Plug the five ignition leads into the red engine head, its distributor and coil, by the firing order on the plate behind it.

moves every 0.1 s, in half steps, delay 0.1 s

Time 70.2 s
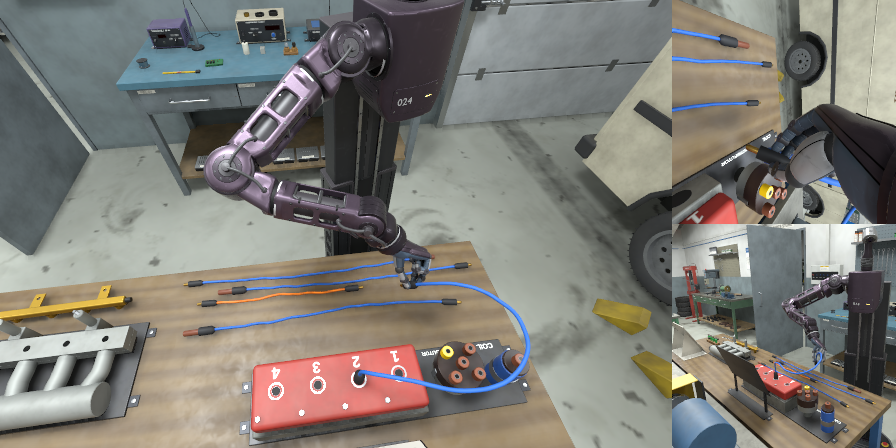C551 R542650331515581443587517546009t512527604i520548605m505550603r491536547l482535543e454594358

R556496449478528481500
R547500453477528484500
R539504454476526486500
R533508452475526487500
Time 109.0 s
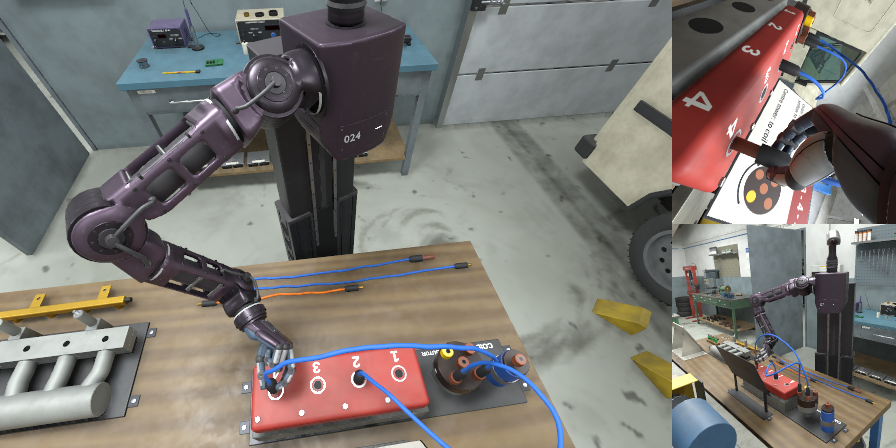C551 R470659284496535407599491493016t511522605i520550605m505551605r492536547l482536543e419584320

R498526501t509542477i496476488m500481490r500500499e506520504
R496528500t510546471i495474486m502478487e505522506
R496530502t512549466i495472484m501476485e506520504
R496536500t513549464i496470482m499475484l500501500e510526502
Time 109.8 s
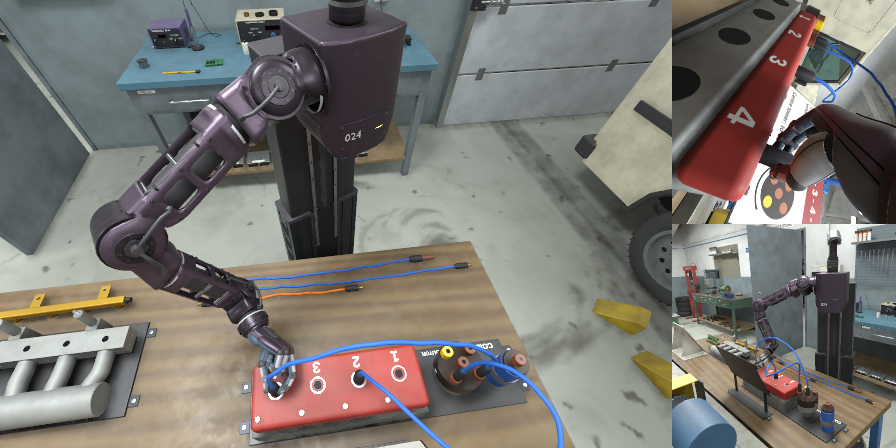C551 R469668283497534406599490493014t509524604i519550605m505551605r492536547l481535543e423592321

hold
R497514499
R500506500
R503498501
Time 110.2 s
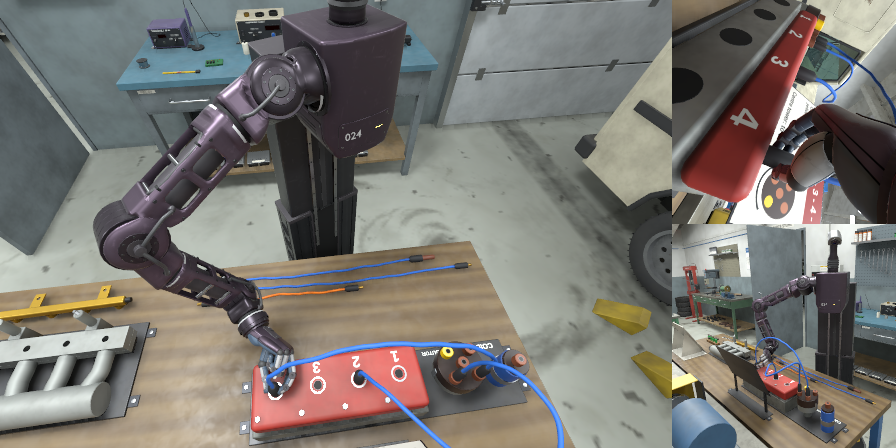C551 R469668284497534406599489493014t507525604i519550605m505552605r492536547l481535543e423592321

R505494502
R505494502
hold
hold
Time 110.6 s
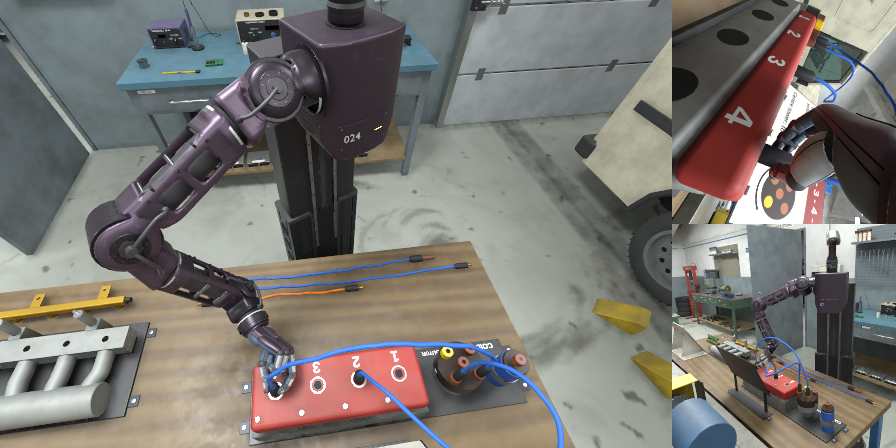C551 R469667283496536407599490493014t509524604i520550605m506551605r492536547l481535543e422590321

Rt508542476i496478490m498481489
R503498503t502516495i499492497m499493497
Rt500499500i500501500m500501500
Rt500497500i500503500m500503500
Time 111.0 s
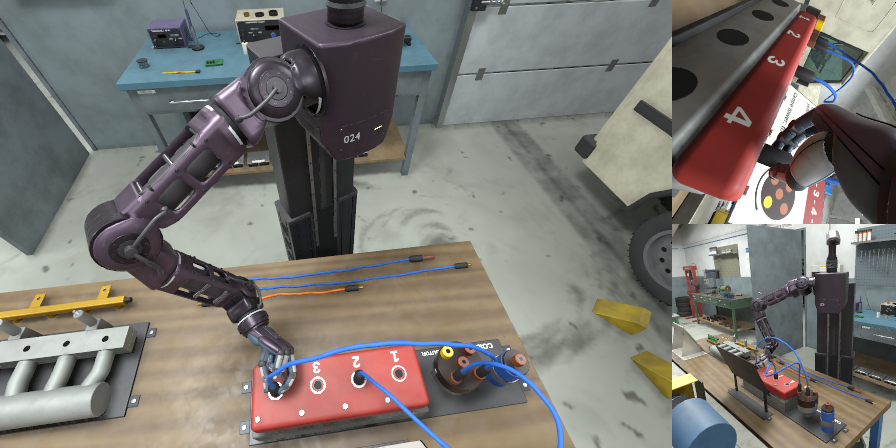C551 R469667284496536407599491493015t509524604i520551606m506552605r492536547l481535543e422590321

Rt500496500i499505500m500505500
Rt502491499i500512499m500512499r500500503l501498502
Rt503493500i500509500m500508500r500499503l501497503
Rt503497500r500498506l500499503
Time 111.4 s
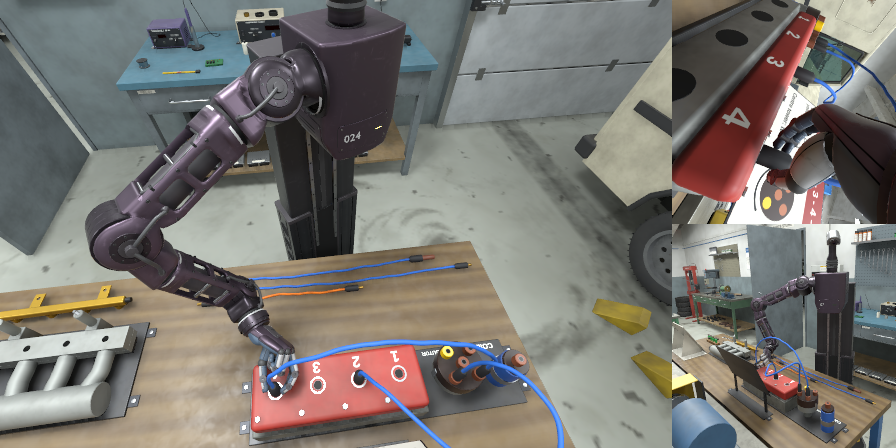C551 R470667284497535407599491493023t509519604i520555606m506556605r492536547l481535543e422590321

Rt501501500m499500500r500499503l500500502
Rr500500503l500500501
Rt500502500r500500502l500500501
Rl500500501
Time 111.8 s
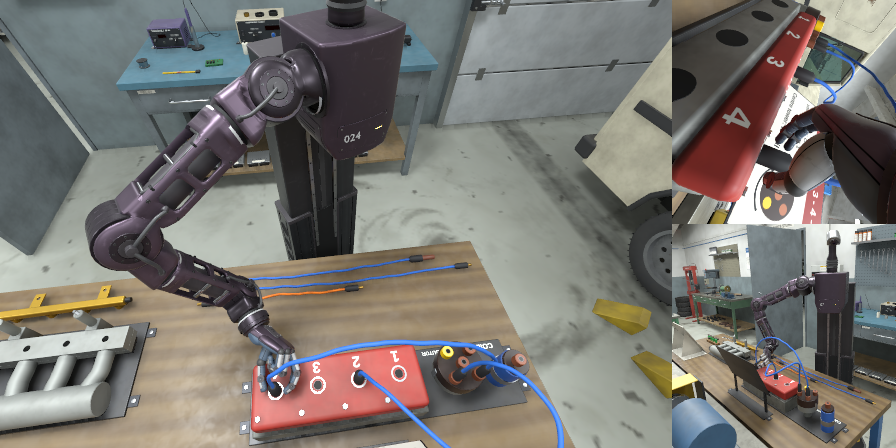C551 R470667284497535407599491493034t512516604i520562606m505562605r492534553l482533547e422590321

Rr500500502l500500501
Rl500500501
R503500516t501505500i500496500m500498500r500500501l501499503
R507496545t502520495i499488497m500491497r500500499l501500501
R510492570505500498500t501509499i499494499m500496499r500499500l501500501e484506523
R513488582516504493500t499496501i500502500m500501501l500500501e477500528
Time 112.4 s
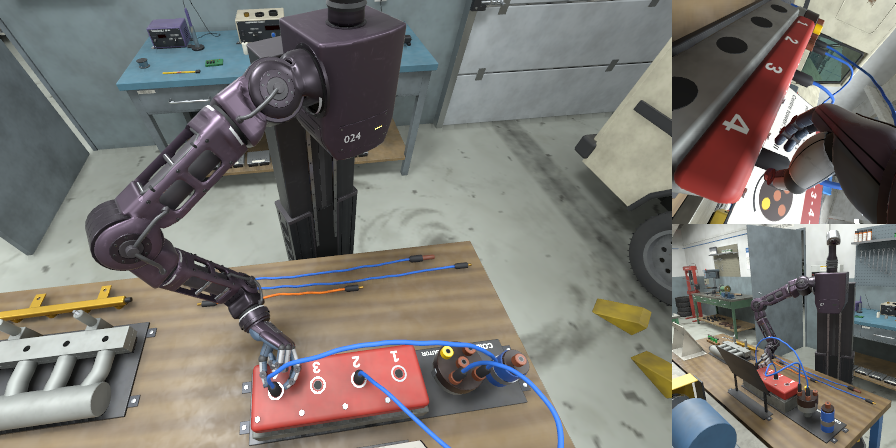C551 R470667287497535407599491493024t513522604i520558605m505559604r492534555l482533549e421591321

R512486576526510489500r500500501e479492521
R512486560533512485500
R508488542535514484500
R504490529535516484500
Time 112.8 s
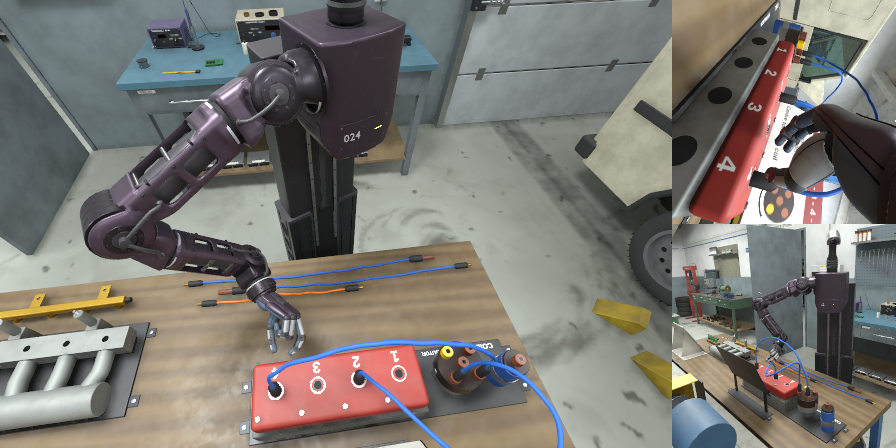C551 R472665301495547412598487487027t512520604i520559605m505560605r492534555l482533550e417589325

R501494522533518485500
R499494518531518486500
R499494513531518486500
R500496509529518487500
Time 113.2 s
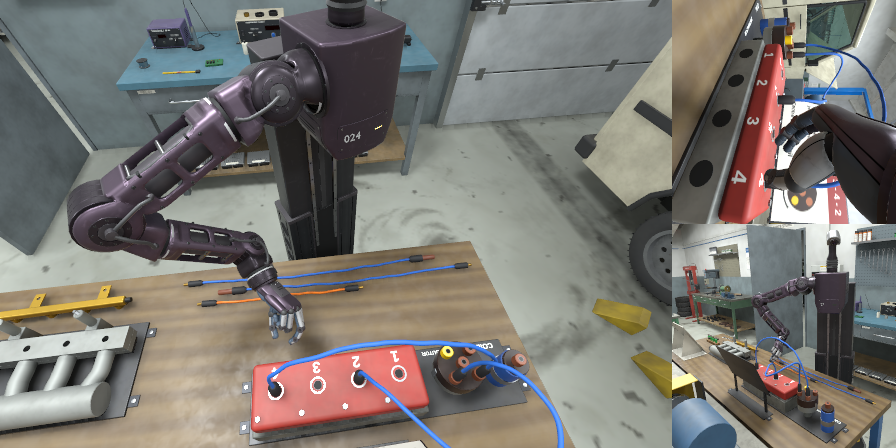C551 R472664308491568427594481471029t512519605i520560605m505560605r492534556l482533550e415585326

R499498507524516489500
R500500504518512492500
R501500502509508496500
R502500499504504498500
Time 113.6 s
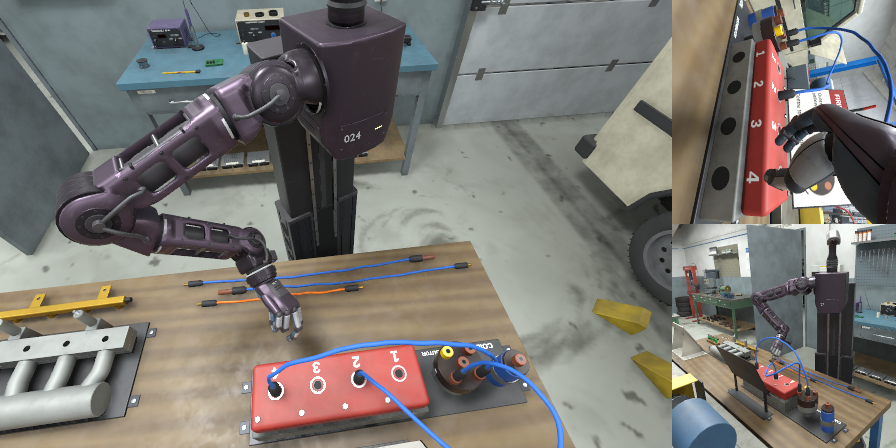C551 R471664310490582443588480456029t512519605i520560605m505560605r492534556l482533550e413582326

hold
hold
R503498501
B500501500
B498508500
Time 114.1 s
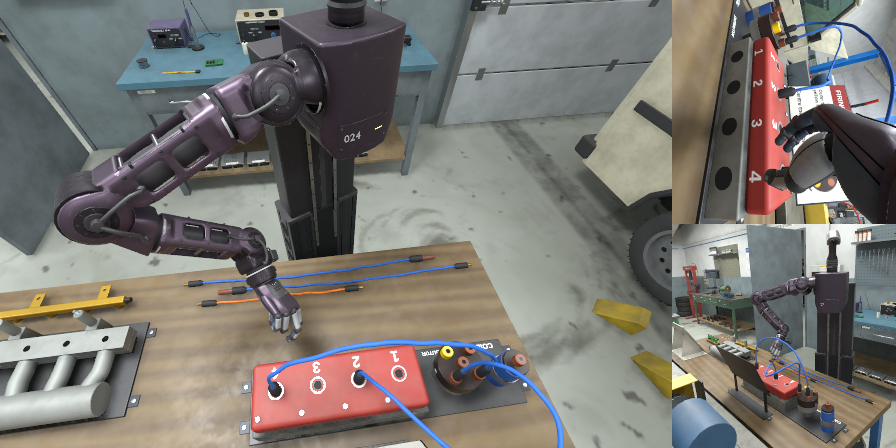C551 R471664310490583445587480454029t512519605i520560605m505560605r492534556l482533550e413581326

B494520500
B489534500
B486546501
B484555501
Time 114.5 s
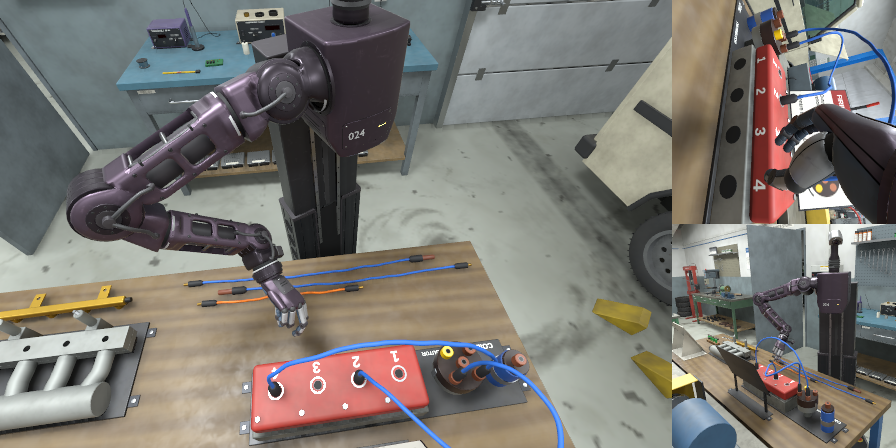C551 R476664315490583445587480454029t512519605i520560605m505560605r492534556l482533550e419582332

B483559501
B482558501
B484553501
B486545500
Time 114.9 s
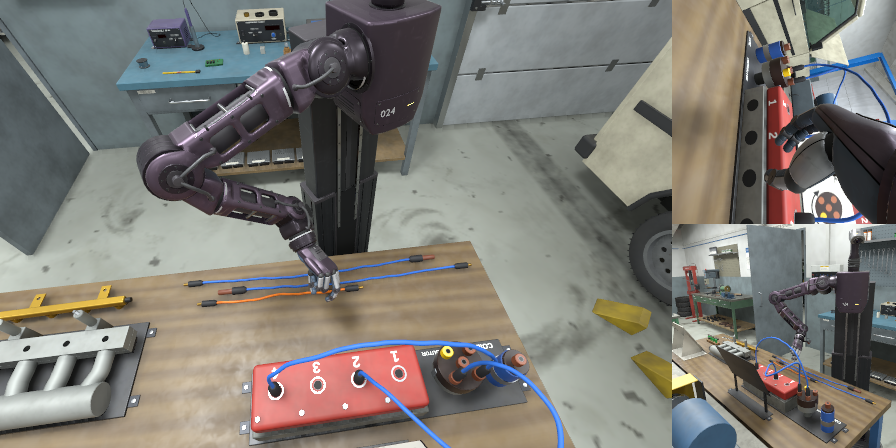C551 R494664334490583445587480454029t512519605i520560605m505560605r492534556l482533550e435581350

B490534500
B494519500
hold
hold
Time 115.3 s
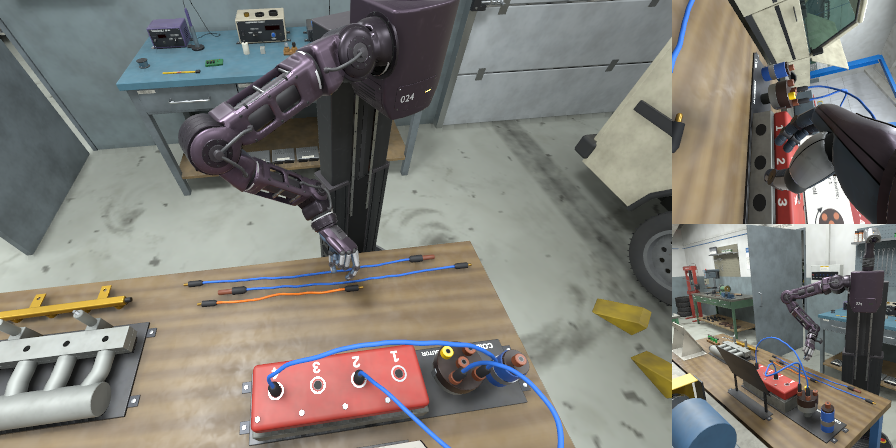C551 R504663347490583445587480454029t512519605i520560605m505560605r492534556l482533550e446581362

hold
hold
hold
hold
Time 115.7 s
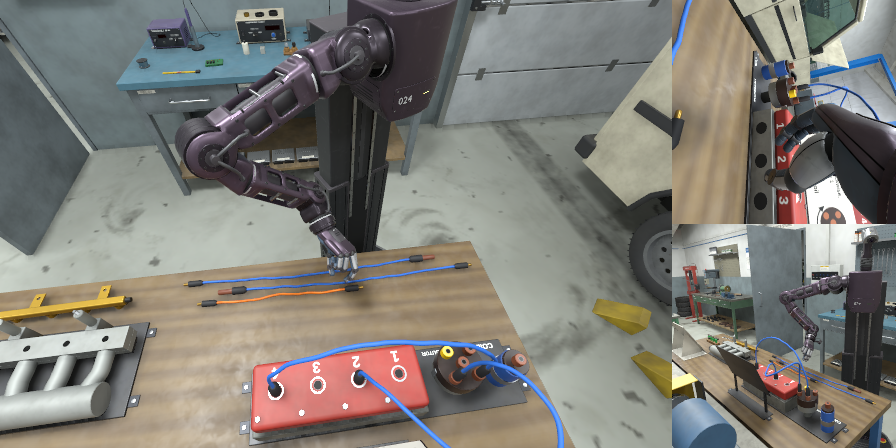C551 R503664345490583445587480454029t512519605i520560605m505560605r492534556l482533550e445581361

hold
hold
hold
hold
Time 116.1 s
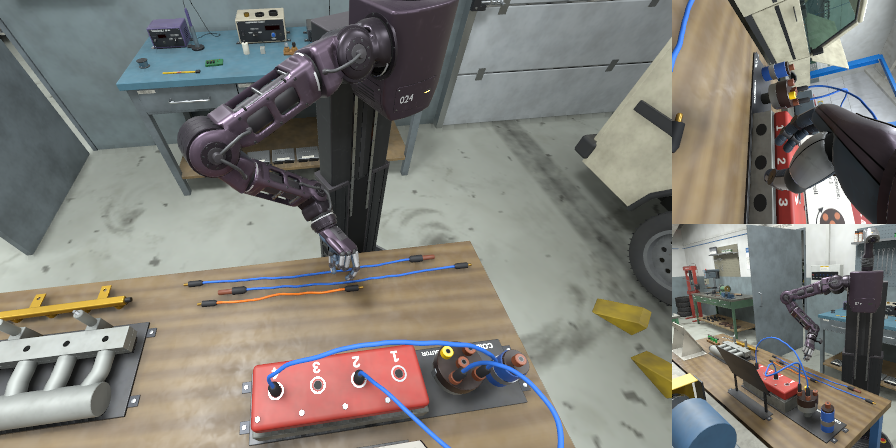C551 R503664346490583445587480454029t512519605i520560605m505560605r492534556l482533550e445581362

R503504503506506495500
R505508502513512490500
R505512502520518487500
R505514502523522483500
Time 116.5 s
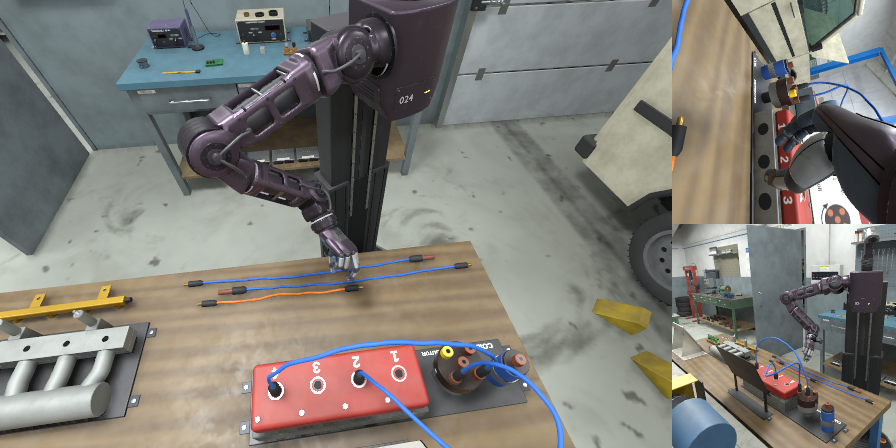C551 R503665346491585449584479450029t512519605i520560605m505560605r492534556l482533550e446582361

R503514503527524481500
R503512503527526481500
R503512501525526482500
R503512501525524482500
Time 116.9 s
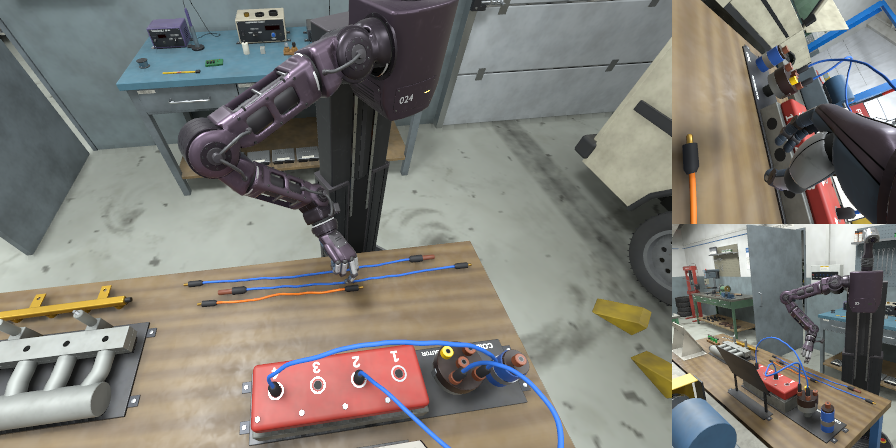C551 R504668347495594466572480434029t512519605i520560605m505560605r492534556l482533550e446581361

R503514501525524482500
R502514504525526482500
R502516504526526484500
R502516504524526485500
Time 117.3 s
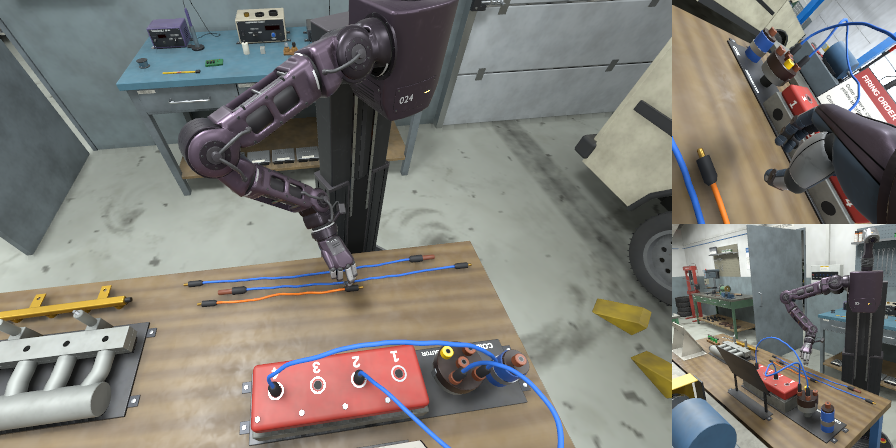C551 R504670347502598481559484421029t512519605i520560605m505560605r492534556l482533550e446581361

R503518503523526483500
R502520505523528483500
R502522505523528483500
R502526505521528484500
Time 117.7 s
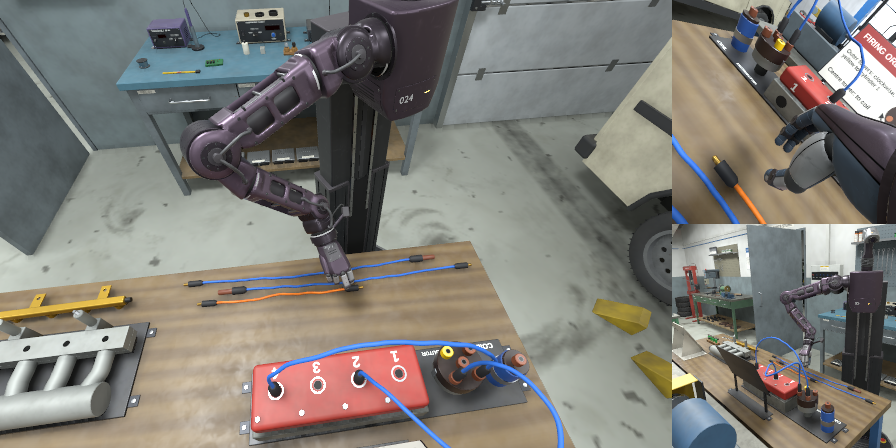C551 R505674349512599497541493409029t512519605i520560605m505560605r492534556l482533550e446582361

R503530507521526484500
R504536509520526487500
R507540510513518490500
R509540509506510495500
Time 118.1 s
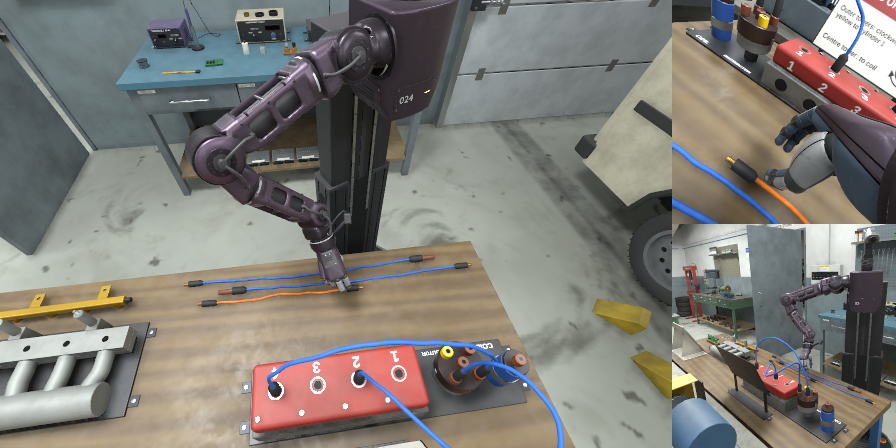C551 R505680350524597509522504403029t512519605i520560605m505560605r492534556l482533550e448586361

R508528507
hold
hold
hold
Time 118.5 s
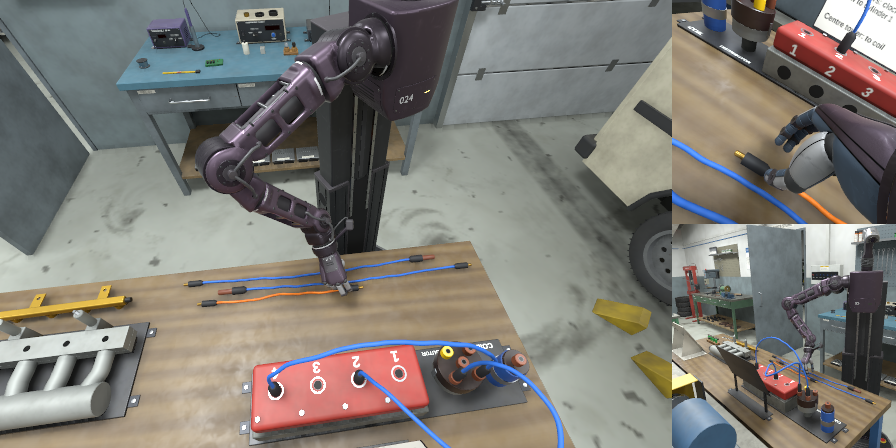C551 R507687352528595512516508402029t512519605i520560605m505560605r492534556l482533550e450591361

hold
hold
R502498499
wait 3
R508516503
R513534505e520530495
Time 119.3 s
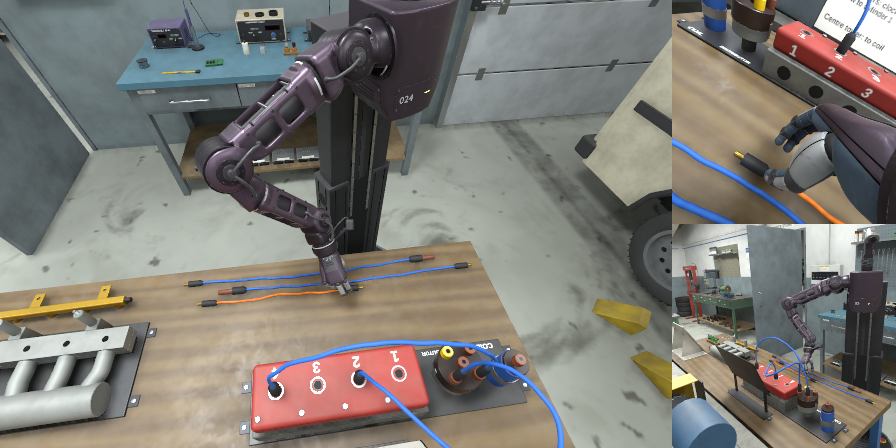C551 R507686352528595512516508402029t512519605i520560605m505560605r492534556l482533550e450591361

R517546508
R516548506499500503500t501506500i500496500m500495500
R512542508
R511530504t500506500i500496500m500495500
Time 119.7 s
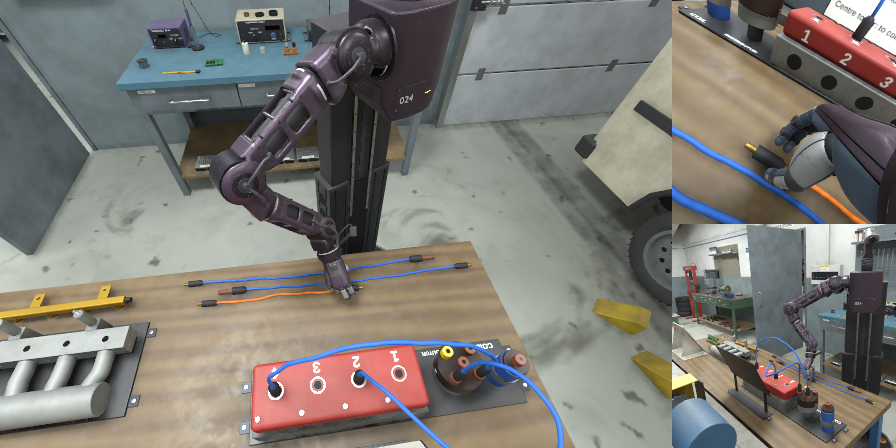C551 R509696353527596512516508402024t512521605i520558605m505558605r492534556l482533550e454598361

R506516504t500505500i500496500m500495500
Rt500504500i500496500m500496501
Rt500499500i500496500m500500501
Ri500495500m500503501
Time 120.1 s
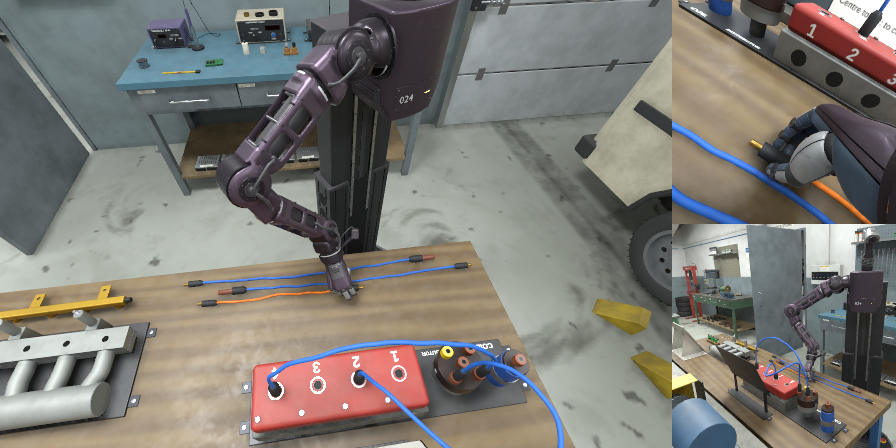C551 R510698353527596511516507402015t512525605i520553605m505552604r492534556l482533550e456601361

Rt500505499i500499500m500500501
Rt501514497i499497499m500497500r500500498l500500499
Rt502521493i499494497m500494498l501500498
Rt502521493i498491497m500492498r500500497
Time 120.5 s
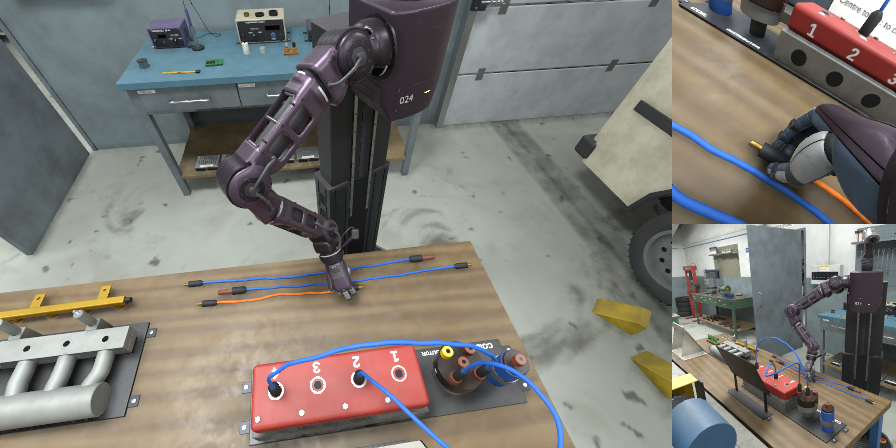C551 R510698353527596511516507402013t512527605i520553605m505552604r492534555l482533550e456601361

Rl501500498
R503490503i498490497m499492498r500500498l500500498
R509464500499496503500t502517494r500500498l500500498
R521438493494488505500t502513495i499492497r500500498l500500498
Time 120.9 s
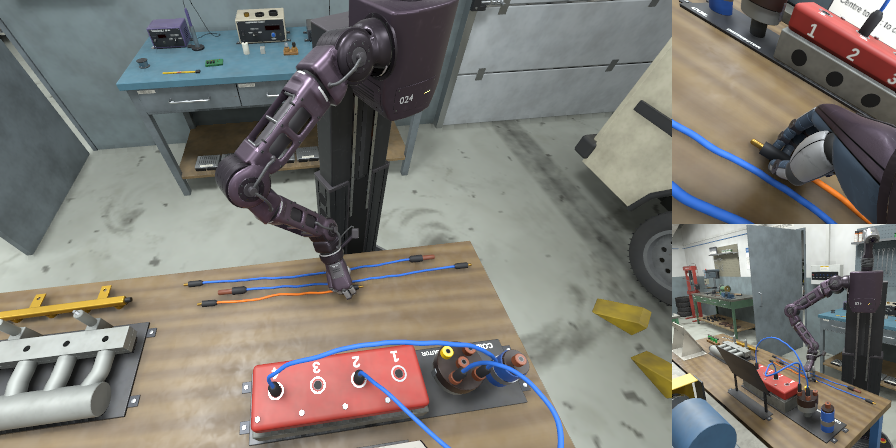C551 R510698353527596512516508402009t512530604i519552605m506551604r492534552l483533547e456601361

R536422488489478509500t502511496i500494498m500495498r500500498
R550422484483470512500r500500498l500501498
R556430484482466513500t501513495m500495498r500500498e508474474
R560440482482466513500t501516494i499493497m500494497l500501498
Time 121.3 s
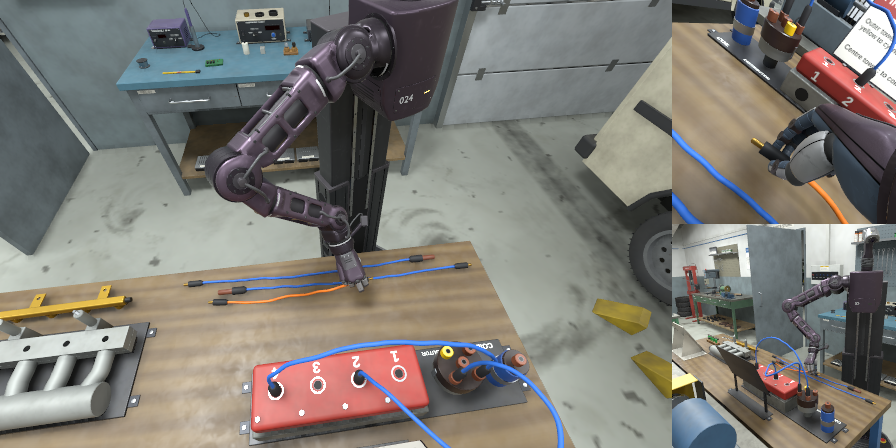C551 R518682351519598506532500405010t513529604i520551605m505550604r492534550l482533545e454594358

R562446481482468513500t502517493i499492497m499493497r499501498
R563452480481468511500l500501499
R563458480478468510500
R563462480478468510500t501511496i499495498m500495498r500501499l500501499
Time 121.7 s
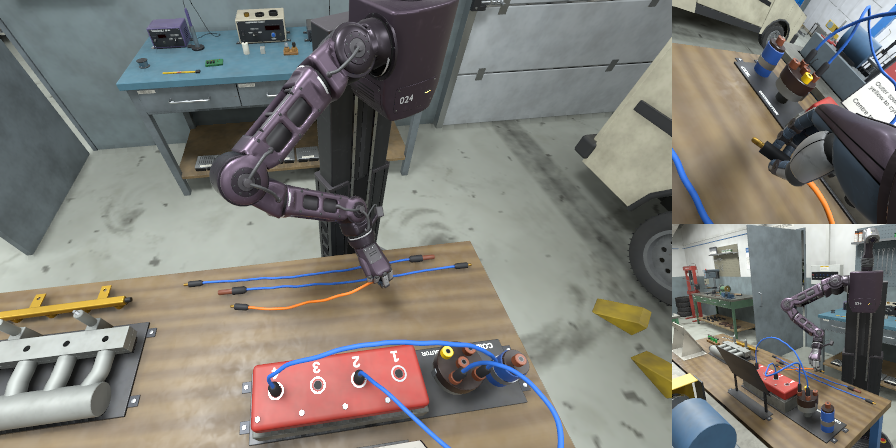C551 R530671346510599496553492416009t513529604i520551605m504550604r491534548l482534543e458592353

R563464480476470511500
R563468478476470511500r500501499
R563470478475470509500r500501500
R562472477475472509500
